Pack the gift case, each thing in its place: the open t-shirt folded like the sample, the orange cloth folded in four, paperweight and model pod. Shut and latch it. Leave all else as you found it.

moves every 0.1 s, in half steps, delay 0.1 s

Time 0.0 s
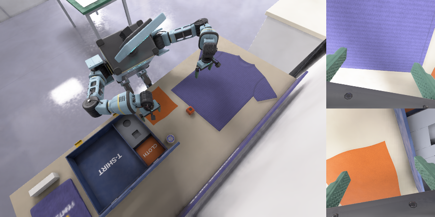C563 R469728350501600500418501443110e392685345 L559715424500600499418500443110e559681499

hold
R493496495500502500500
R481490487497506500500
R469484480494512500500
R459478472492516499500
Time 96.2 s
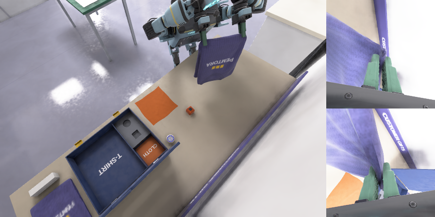C563 R551651421521563426517423439009e474656465 L605650436521563426517423439007e649655515

R499486493492494497500e496508495 L498486507492494497500
R500488494493494498500e498510494 L497488505493494498500
R502490496494496500500 L498488504494496500500e496502495
R500490497494496500500 L500490503496496498500e498508491
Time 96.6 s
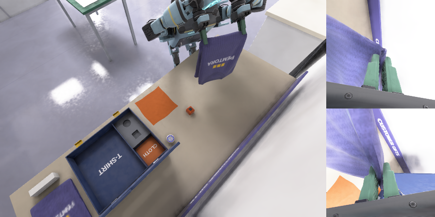C563 R551648420524560424518420443009e473657465 L605648437524560424518420443007e648654515

R500492497 L501494502496496498500e498508491
R500496497497498500500
hold
hold
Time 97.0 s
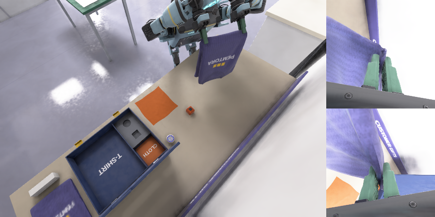C563 R551647419525559423519419444009e472657465 L605648437526559423518419444007e647655514

hold
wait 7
B500498500
B500497501
B501496501
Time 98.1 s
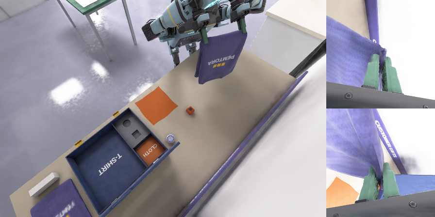C563 R551647419525559423519419444009e472657464 L604648437526559423518419444007e647655514

R498500501 B501494501
B501493501
B500492502
B500492502
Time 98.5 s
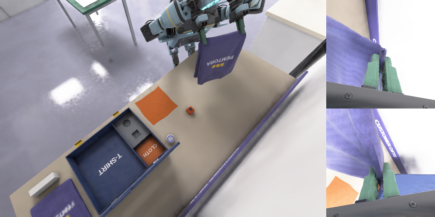C563 R548648418526559423519419444009e470657463 L602648436526559423519419444007e644655513

B501491502
B501489502
L500500500 B501488502
B501487502
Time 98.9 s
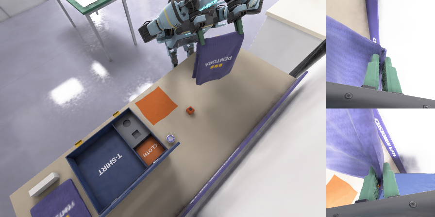C563 R545648416526559423519419444009e466657461 L599648434526559424519419444007e641655512

B502486503
B502484503
B502483503
B501483503
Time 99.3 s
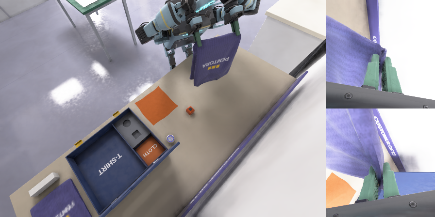C563 R539648413527559424520419445009e461657457 L593648432527559424520419445007e635655510

B501482504
B502481504
B502480504
B502478504
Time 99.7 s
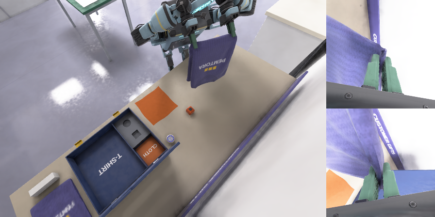C563 R534648410528559424520419445009e454657453 L587648429528559424520419445007e628655508

B502477504
B502477505
B502476505
B503475505
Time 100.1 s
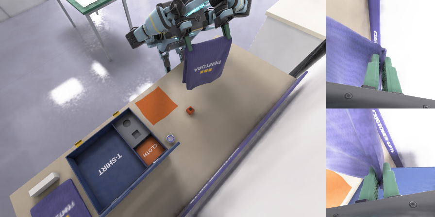C563 R526647405529559424521419445009e447657447 L580648426529559424521419445007e619655505

B503474505
B503473505
B502472505
B502471506
